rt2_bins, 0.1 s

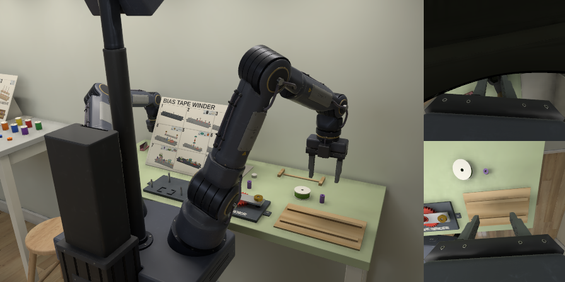R 357 -417 153, 0 0 -100, 0 -100 0, 65. L 625 396 19, 12 -7 -99, -26 -96 4, 27. Base. Camera -662 -608 663, 81 46 -37, 48 -87 -2

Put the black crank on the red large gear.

0 128 128 128 128 128 128 104 128 128 132 128 128 128 217 128 128 128
